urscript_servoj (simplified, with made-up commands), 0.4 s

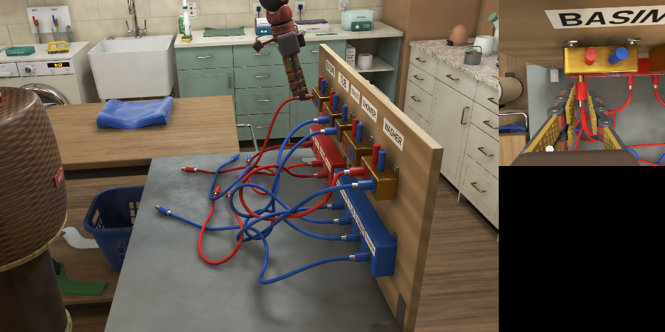R joints -21 57 7 61 -9 41 27, 827 280 270, 26 -1 -96, 0 -100 1, 16. Torso joints 478. Base. Camera 593 -995 664, 5 90 -44, 100 -8 -4
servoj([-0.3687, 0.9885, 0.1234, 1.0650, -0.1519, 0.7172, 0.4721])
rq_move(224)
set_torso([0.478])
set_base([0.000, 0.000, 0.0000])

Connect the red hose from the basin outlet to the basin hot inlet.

servoj([-0.3327, 1.0039, 0.1202, 1.0458, -0.0192, 0.6823, 0.3582])
rq_move(254)
set_base([0.000, 0.000, -0.0002])
